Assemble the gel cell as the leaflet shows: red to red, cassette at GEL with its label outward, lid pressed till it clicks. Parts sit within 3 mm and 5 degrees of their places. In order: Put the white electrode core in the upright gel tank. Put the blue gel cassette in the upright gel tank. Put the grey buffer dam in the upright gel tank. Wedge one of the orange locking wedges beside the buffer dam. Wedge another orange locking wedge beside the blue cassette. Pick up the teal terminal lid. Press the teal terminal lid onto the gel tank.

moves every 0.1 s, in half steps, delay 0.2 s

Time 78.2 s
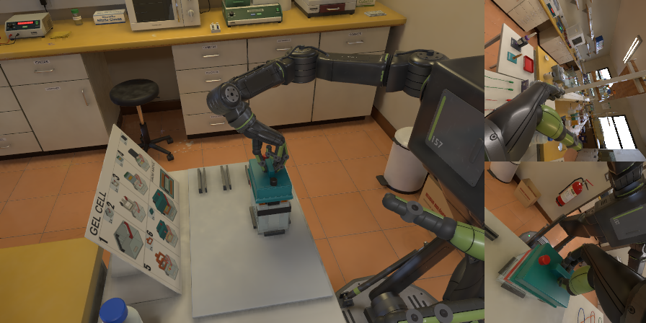C539 R516646429505595470598500517010t515534624i524560625m506560626r490543556l478542551e541600488 L536570304403483517522467592096t515512623i521394624m504394625r487393622l472396602e618626279

R501514502t501524490
R503512501
R503506501
hold
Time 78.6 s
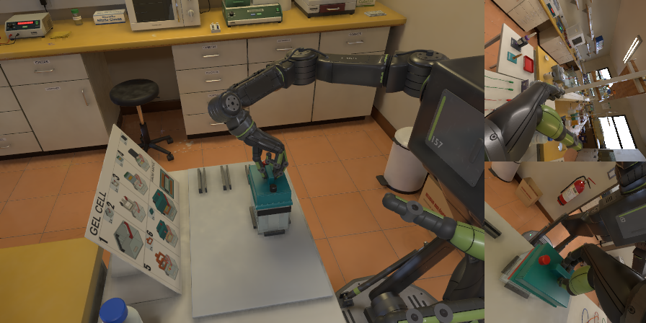C539 R516651429504595471598501518010t515534624i524560625m506560626r490543556l478542551e541601488 L536570304403483517522467592096t515512623i521394624m504394625r487393622l472396602e618626279

hold
R501508502t503532485i497483493m500484492
R501514502t503533484i497482493
R501518502t504534484
R501524502
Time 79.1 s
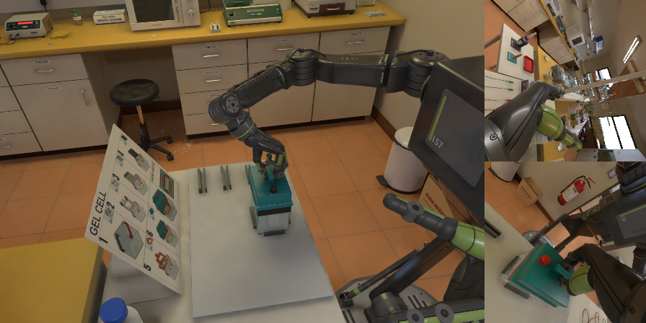C539 R516651429504595470598501517010t515534624i524559625m508559625r490543556l478542551e541601488 L537570304403483517522467592096t515512623i521394624m504394625r487393622l472396602e618626279

R499530504t505535483i497484493m497484492
R499534503
R499534504
R499532504
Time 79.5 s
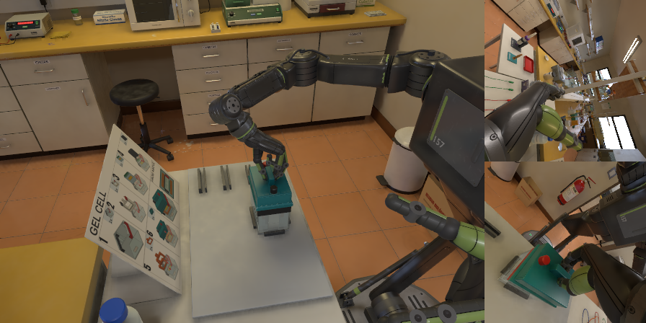C539 R516651428504595470598501517010t515534624i524559625m508559625r490543556l478542551e541601488 L537570303403483517522467592096t515512623i521394624m504394625r487393622l472396602e618626279

R499522504
R499512504
R499504504
R499498504
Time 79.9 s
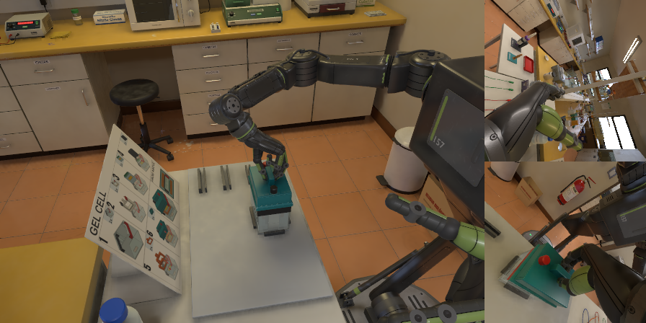C539 R516651428504595470598501517010t515534624i524559625m508559625r490543556l478542551e541602488 L537570304403483517522467592096t515512623i521394624m504394625r487393622l472396602e618626279

R499494504
R501490504
hold
hold
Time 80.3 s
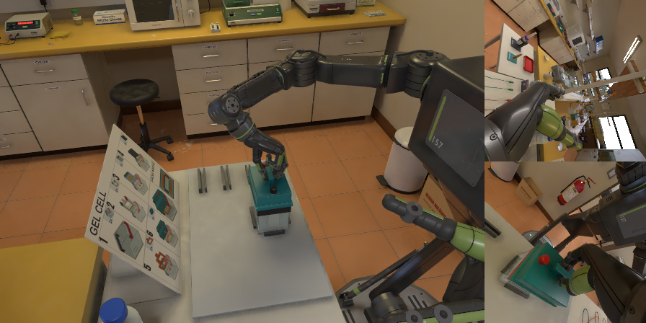C539 R515651428504595471598501517010t516535624i525560625m508560625r490543556l478542551e541601488 L536570304403483517522467592096t515512623i521394624m504394625r487393622l472396602e618626279

hold
hold
R501498502t502526489i497487495m498487494
R501502502t500509497i499496499m499495498
R501504502t500499500i500501500m500501500
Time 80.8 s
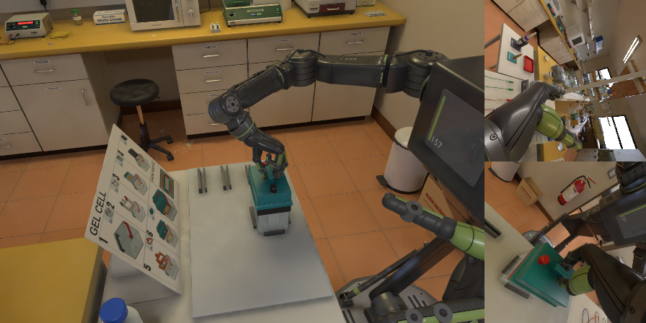C539 R515651429504595470598501517010t516535624i525560625m508560625r490543556l478542551e541601488 L536570304403483517522467592096t515512623i521394624m504394625r487393622l472396602e618626279

Rt500497500i500503500m500503500
R499502504t500495500i500505500m501505500
R499498504t500487500i500513500m500511499r500498504l500499504
R501482504t500490500i500514500m499510499l500499503
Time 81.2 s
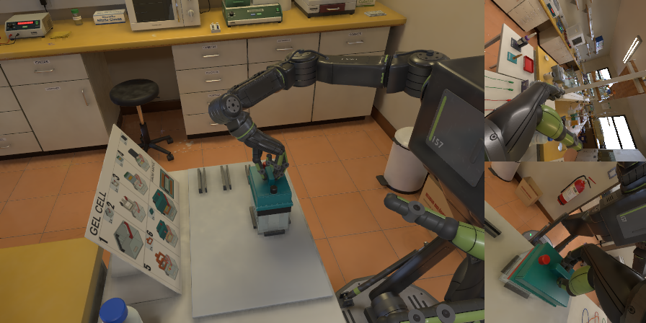C539 R515651428504595470598501517015t515532624i525562625m508563626r490543556l478542551e541602488 L536570304403483517522467592096t515512623i521394624m504394625r487393622l472396602e618626279

R503460503i499512500m498506500r500498507l501498506
R503436503505506496500i499500500m499501500r500500504l500499503e496468495
R501420504510514492500i499496500r500500504l500500503e495448491 Le502500499
R498414513516522490500m500499500l500500502e501442496
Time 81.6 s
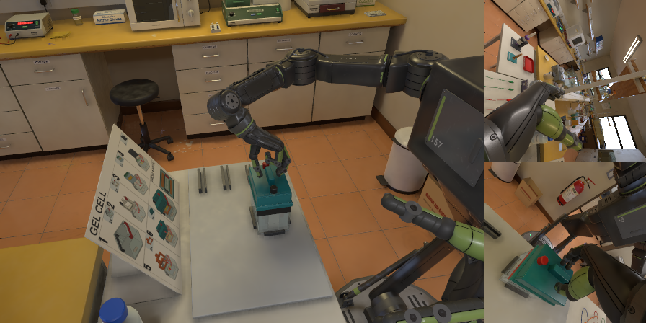C539 R515646429504596471599501517037t515522624i524576625m507573625r490541561l478540556e541598488 L536570304403483517522467592096t515512623i521394624m504394625r487393622l472396602e618626279

R495420529519528487500t500501500r500500502e504448501
R492438549517530483500r500500502e508446506
R490458567517530483500l501500501e513432508
R487482577516528484500r500499501e514434504
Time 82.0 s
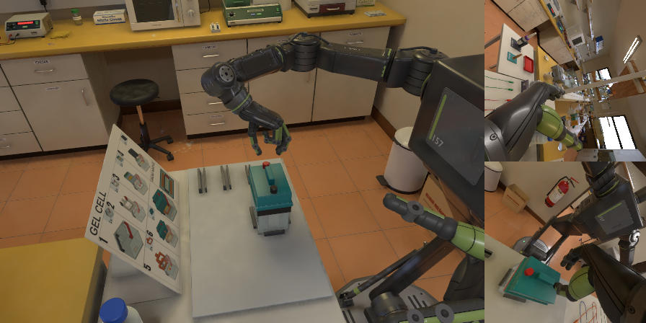C539 R514628434508598482600491499035t515522624i523572625m507572625r490541564l478540558e542585488 L536570304403483517522467592096t515512623i521394624m504394625r487393622l472396602e619626279

R485500577513528483500e510444492
R487514570512528481500l500499501e505458479
R491520565512526485500e497468473
R496518548509520490500e498484482
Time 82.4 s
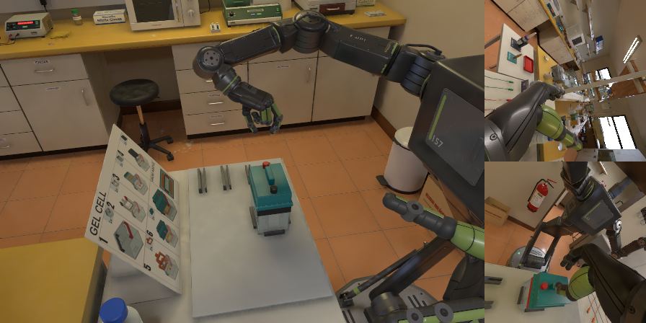C539 R511625450518598490595480475034t515522624i523572625m507572625r490540566l479540559e544573487 L536570304403483517522467592096t515512623i521394624m504394625r487393622l472396602e619626279

R500508523e496496489
hold
hold
hold
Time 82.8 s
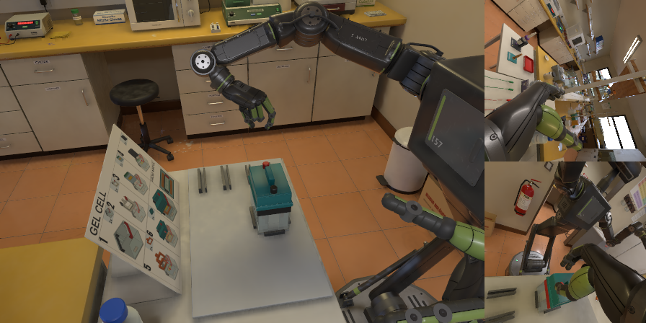C539 R510628458523597492590476463034t515522624i523572625m507572625r490540566l479539560e544570485 L536570304403483517522467592096t515512623i521394624m504394625r487393622l472396602e619626279

hold
hold
hold
hold
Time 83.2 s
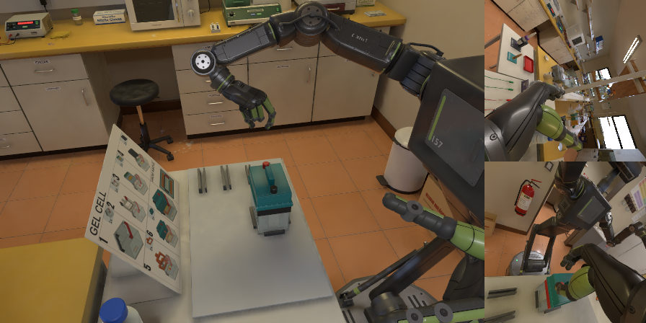C539 R510628458523597493590476463034t515522624i523572625m507572625r490540566l479539560e544570485 L536570304403483517522467592096t515512623i521394624m504394625r487393622l472396602e619626279

hold
hold
hold
hold
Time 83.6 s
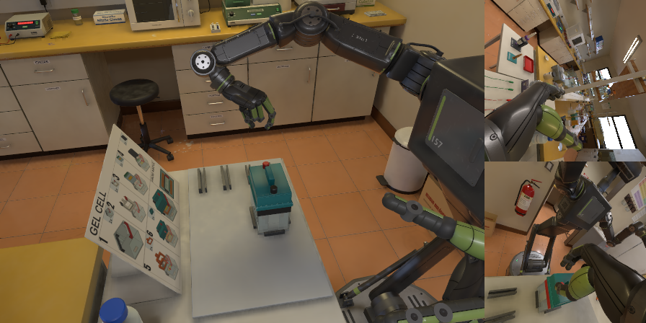C539 R510628458523597493590476463034t515522624i523572625m507572625r490540566l479539560e544570485 L536570304403483517522467592096t515512623i521394624m504394625r487393622l472396602e619626279

done
